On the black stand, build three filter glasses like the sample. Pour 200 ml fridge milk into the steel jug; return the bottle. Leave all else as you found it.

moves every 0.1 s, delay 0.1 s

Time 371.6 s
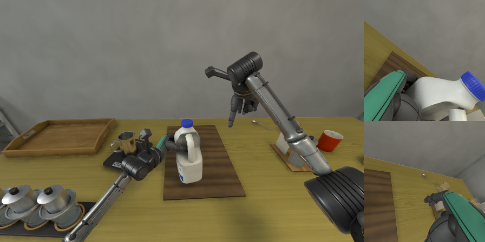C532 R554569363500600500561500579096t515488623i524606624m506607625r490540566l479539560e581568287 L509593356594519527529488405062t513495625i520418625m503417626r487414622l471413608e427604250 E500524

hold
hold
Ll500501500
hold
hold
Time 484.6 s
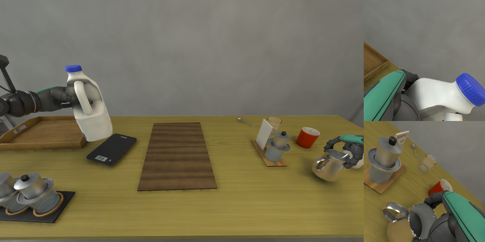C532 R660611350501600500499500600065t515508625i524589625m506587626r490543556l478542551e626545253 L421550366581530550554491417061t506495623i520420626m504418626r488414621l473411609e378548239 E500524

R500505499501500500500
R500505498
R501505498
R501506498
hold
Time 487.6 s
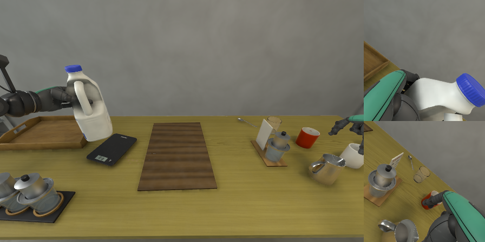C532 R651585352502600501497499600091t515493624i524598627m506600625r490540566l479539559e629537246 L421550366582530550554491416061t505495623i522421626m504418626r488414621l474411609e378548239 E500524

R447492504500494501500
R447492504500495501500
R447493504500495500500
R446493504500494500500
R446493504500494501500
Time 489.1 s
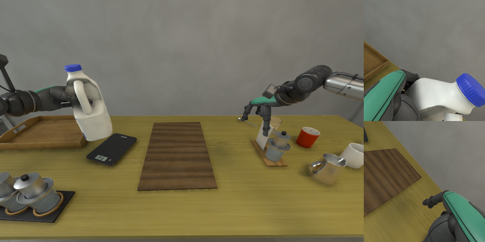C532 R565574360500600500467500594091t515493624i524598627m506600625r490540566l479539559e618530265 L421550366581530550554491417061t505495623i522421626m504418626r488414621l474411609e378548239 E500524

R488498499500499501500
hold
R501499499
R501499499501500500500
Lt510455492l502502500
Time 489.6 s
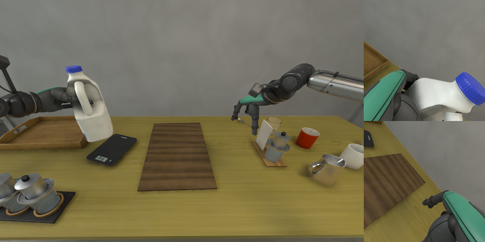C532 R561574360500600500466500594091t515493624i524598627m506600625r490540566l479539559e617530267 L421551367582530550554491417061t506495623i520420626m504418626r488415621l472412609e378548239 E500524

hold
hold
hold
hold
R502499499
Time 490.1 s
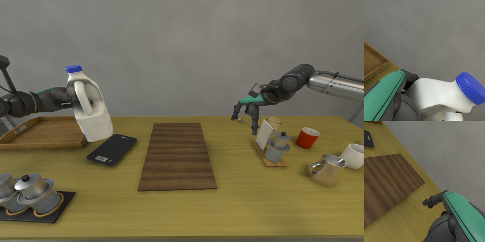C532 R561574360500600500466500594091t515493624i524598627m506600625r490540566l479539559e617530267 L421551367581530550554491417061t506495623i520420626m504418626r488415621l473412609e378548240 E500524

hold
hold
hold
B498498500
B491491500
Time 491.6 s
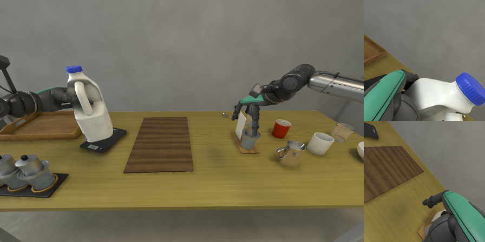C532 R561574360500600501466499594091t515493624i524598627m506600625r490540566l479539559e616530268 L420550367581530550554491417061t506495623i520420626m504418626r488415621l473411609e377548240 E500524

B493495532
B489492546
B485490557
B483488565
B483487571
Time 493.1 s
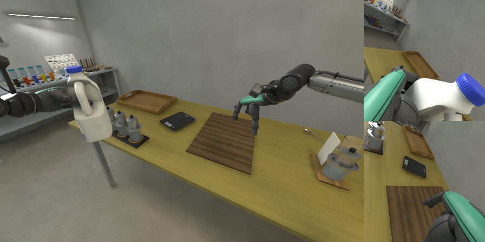C532 R561574360500600500466500594091t515493624i524598627m506600625r490540566l479539559e617530267 L420551366581530550554491416061t505495623i520420626m504418626r488415621l473411609e378548238 E500524

B488499539
B484498552
B481498563
B479498570
B478498573
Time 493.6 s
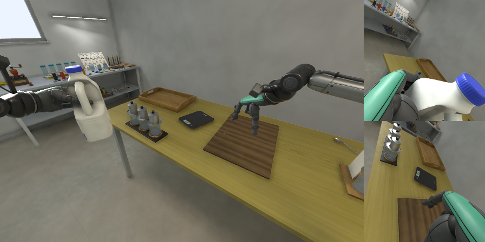C532 R561574360500600500465500594091t515493624i524598627m506600625r490540566l479539559e617530267 L421551367581530550554491417061t505495623i520420626m504418626r488415621l473411609e378548240 E500524

B478497573
B479497570
B481497564
B484498555
B487499544
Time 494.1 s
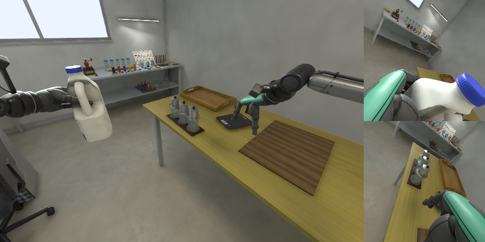C532 R561573360500600500466500594091t515493624i524598627m506600625r490540566l479539559e616530268 L420551367581530550554491416061t505495623i520421626m504418626r488415621l473411609e378548237 E500524

B491499530
B496500515
B498501509
B496502516
B491504531
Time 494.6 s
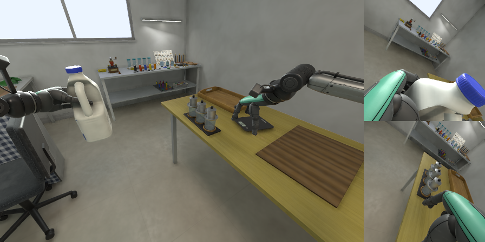C532 R561574360500600500466500594091t515493624i524598627m506600625r490540566l479539559e616530267 L421551367581530550554491416061t505495623i520420626m504418626r488415621l473411609e377548238 E500524

B487506545
Lt510455492i500524494r499504500l500503501 B483507557
B481508566
B479508572
B479508573
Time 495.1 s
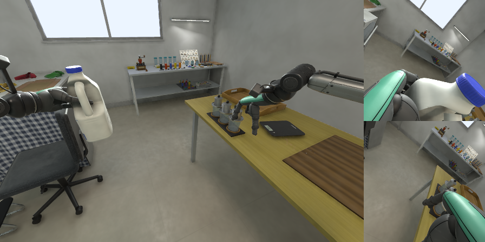C532 R561574360500600500465500594091t515493624i524598627m506600625r490540566l479539559e615530269 L420551367581530550554491417061t505495623i521421626m504418626r487414621l473411609e377548235 E500524

B479508572
B481508567
B483507559
B487506548
B491504534
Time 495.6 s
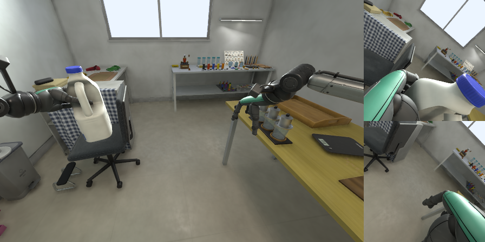C532 R561573360500600500466500594091t515493624i524598627m506600625r490540566l479539559e617530268 L420551367581530550554491416061t504495623i521421626m504418626r487414621l473411609e378548237 E500524

B495502519
B498501509
B498503513
B496507526
B492510541
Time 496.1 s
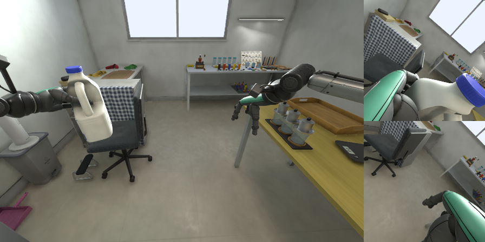C532 R561574360500600500466500594091t515493624i524598627m506600625r490540566l479539559e615530267 L421551367581530550554491416061t505495623i521420626m504418626r487414621l473411609e376548237 E500524

B490513553
B488515563
B487517570
B487517573
B487517573
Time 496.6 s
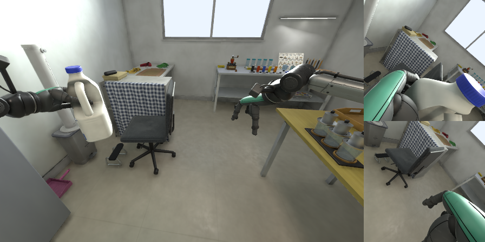C532 R561574360500600500465500594091t515493624i524598627m506600625r490540566l479539559e617530266 L420551367581530550554491417061t505495623i521420626m504418626r487414621l473411609e378548239 E500524

B487516570
B488515564
B490513555
Lt512455492l500502501 B493510542
B495506528
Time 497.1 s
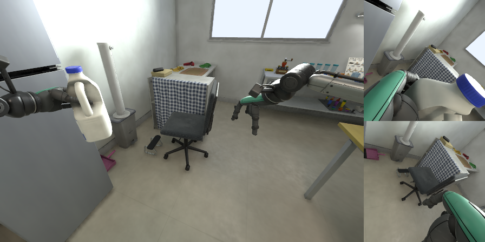C532 R561573360500600500466500594091t515493624i524598627m506600625r490540566l479539559e617530268 L420551367581530550554491416061t504495623i521421625m504418626r487414621l473411609e378548238 E500524

B498503514
B500502509
B500505517
B499510533
B498515547
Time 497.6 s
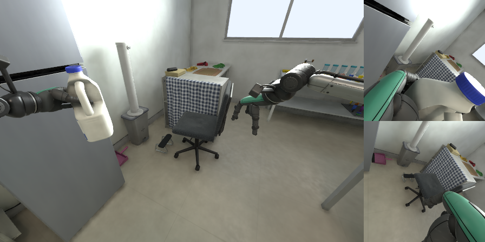C532 R561574360499600500466500594091t515493624i524598627m506600625r490540566l479539559e614530268 L421551367581530550554491416061t506495623i521420625m504418626r487415621l473412609e375548237 E500524

B497518559
B497521567
B497522572
B496522573
B496521572
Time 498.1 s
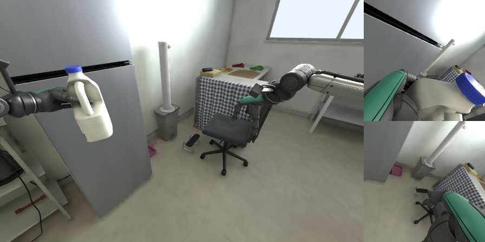C532 R561574360500600500465500594091t515493624i524598627m506600625r490540566l479539559e615530269 L420551367581530550554491417061t506495623i521420625m504418626r487415621l473411609e376548236 E500524

Lt509455492 B497519567
B498517558
B498514546
B499510533
B499505518
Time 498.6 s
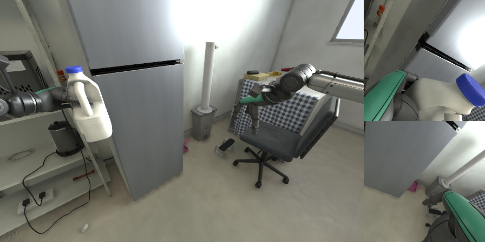C532 R561574360500600500466500594091t515493624i524598627m506600625r490540566l479539559e617530268 L420551366581530550554491416061t505495623i521421625m504418626r487414621l473411609e378548238 E500524

hold
hold
hold
hold
hold
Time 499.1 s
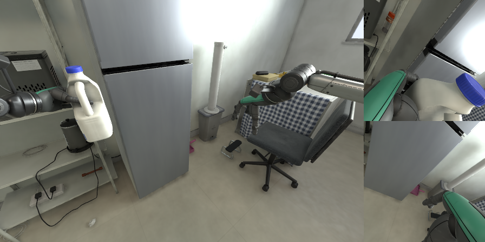C532 R561574360500600500466500594091t515493624i524598627m506600625r490540566l479539559e617530266 L421551367581530550554491416061t505495623i521420625m504418626r487414621l473411609e377548240 E500524

hold
hold
hold
L501497498
R500498498 L500500499e500504500
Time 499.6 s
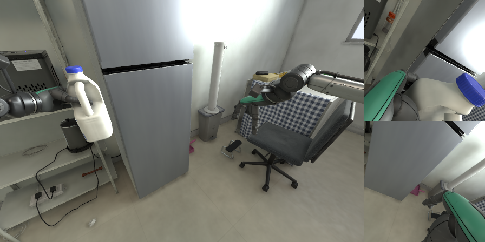C532 R561574360500600500466500594091t515493624i524598627m506600625r490540566l479539559e617530267 L421551367581530550554491416061t505495623i521420625m504418626r487414621l473411609e378548240 E500524

R500497498e501505501 L500504499e500510501
Re501509501 L500509499e500516502
R501498499e501512502 L500512499e500519501
Re501513502 L500514499499500500500e499520501
Re501515503 L500515498e498520501
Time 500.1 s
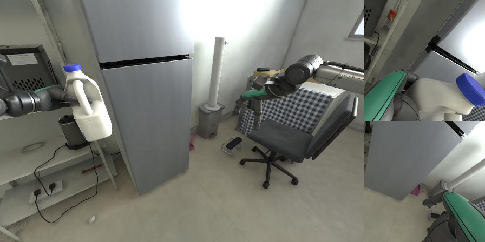C533 R561569358500600500466500594091t515493624i524598627m506600625r490540566l479539559e618529265 L421551365581530550554491417061t505495623i521420625m504418626r487414621l473411609e378550238 E500524

Re501518504 L500516498e498521501
Re501517504 L500514499e498519501
R500498499e501516505 L501512498e498517500
Re501515505 L501510497e498514500
R501498498e500512504 L500506497e499511499
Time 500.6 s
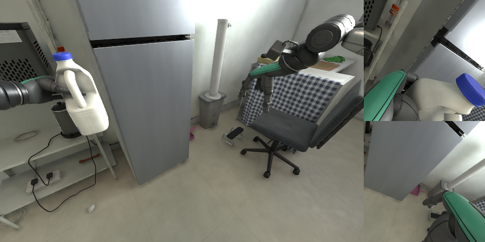C536 R561555352500600500466500594091t515493624i524598627m506600625r490540566l479539559e618524261 L421548359581530549554491416061t505495623i521420625m504418626r487414621l473411609e377546232 E500524

R501500498e500509503 L500503497e499508499
Re500504501 Lt511455492m501517495r501504500e500507501
hold
L500494498
hold
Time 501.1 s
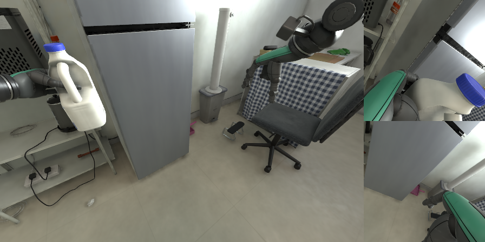C538 R561549349500600500466500594091t515493624i524598627m506600625r490540566l479539559e619522259 L421545356581530550554491416061t505495623i521420625m504418626r488414621l473411609e377545229 E500524

hold
hold
Ri500504499
Rt500499500i499503499m500501500r500500503l500499501
Rt500497499i498505498m499503500r499499521l501497512 L500497498
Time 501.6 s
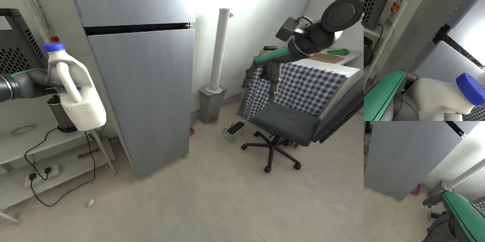C538 R561550349500600500466500594092t515493624i524600626m506600625r490540566l479539559e619522259 L421545356581530549554491416061t505495623i521420625m504418626r488414621l473411609e377545229 E500524

Rt500495499i498505498m498505500r497521548l499507536
Rm498505500r495556552l496539547
Ri499503499r498561534l491565531
Rl493555510
Rr502518498l499527496
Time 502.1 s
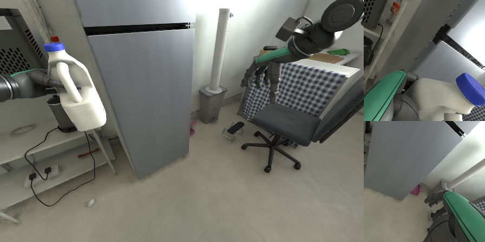C538 R561550349500600500466500594096t515488623i521606624m504606625r486592623l473585609e619522259 L421545356581530550554491416061t505495623i521420625m504418626r488414621l473411609e377545229 E500524

Rr501510498l501510496
Rr500507499l500506497
hold
hold
hold
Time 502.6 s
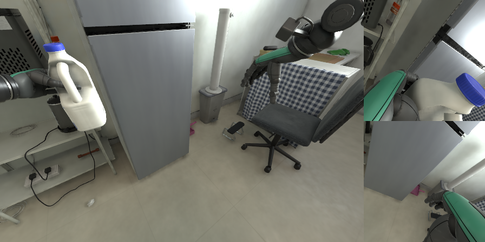C538 R561550349500600500466500594096t515488623i521606624m504606625r488607621l472604602e619522259 L421545356581530550554491416061t505495623i521420625m504418626r488414621l473411609e377545229 E500524

L503502497
L507509496500502499500
L512518495499503499500
R499499498 L516523495499504499500
R492497497502499501500 L519529493499505499500
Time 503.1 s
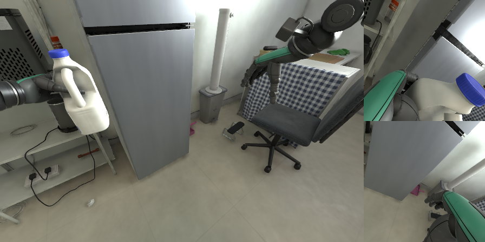C538 R561550349500600500466500594096t515488623i521606624m504606625r487607621l471604602e619522259 L423550355583530548552491415061t505495623i521420625m504418626r488414621l473411609e376545229 E500524

R484496496505499503500 L520533491500505498500
R472494494509498505500 L520534489500505498500
R463492492512497506500 L519534488499504499500
R458491491513497506500 L518533487499503499500
R456491491513497507500 L518534485499503499500
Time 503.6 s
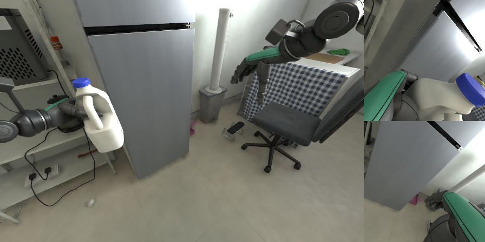C538 R547547347493599514463484591096t515488623i521606624m504606625r487607621l471604602e619523259 L435571350587528540544490411061t505495623i521421625m504418626r488414621l473411609e377552228 E500524

R455491491513496507500e496498505 L517534483499503499500
R455492491514496507500e496496507 L516534482499503499500
R455492491514497508500 L516533480
R456492491513497508500 L515532479499501498500
R457491491513496507500 L514529478e507523485
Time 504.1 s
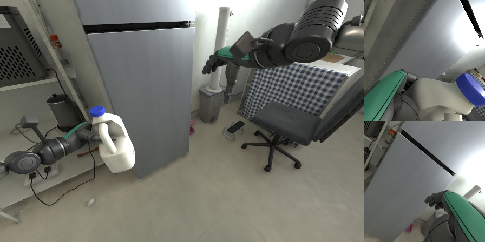C538 R522541343479590537462458582096t515488623i521606624m504606625r487607621l471604602e615521264 L444589340590526536540490409061t505495623i521421625m504418626r488414621l473411609e378555224 E500524

R459492491512497506500 L513530476499500498500e513537477
R458492492513497507500 L510530475e515536474
R456493492513497507500 L511529474499498499500e515530473
R456493493513496507500 L511530472499497498500e519530469
R456492492514496507500 L511529468499495498500t512455492r499504500l501502500e524530463
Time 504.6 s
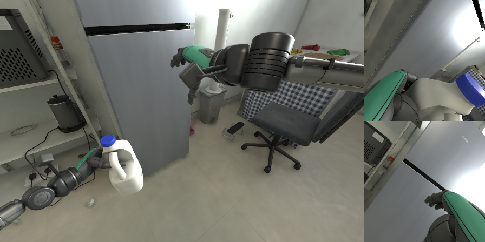C538 R498538341466577554463436567096t515488623i521606624m504606625r487607621l471604602e605525275 L450606328589524538541489410061t505495623i521421625m504418626r488414621l473411609e386574211 E500524

R456493492514497508500 L511529464498494498500e531530456
R455492492514497508500 L509523464500492498500e537527453
R456493492513497507500 L510523462499489497500e548525447
R458493493513497506500 L509516463500487497500e558520445
R466494494511497506500 L508508466500485497500e564513447
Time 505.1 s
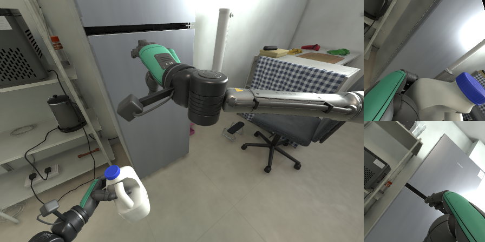C538 R474534337453556568469417547096t515488623i521606624m504606625r487607621l471604602e588532286 L455621310583520552554487417061t506495623i521421625m504418626r487415621l474411609e409588184 E500524

R476496495508498504500 L506501470500485497500e565504454
R488497497505499502500e488510504 L505496478500487497500
R496498499 L503495485500490498500
L502496492499495499500
Lt509455492r501504500
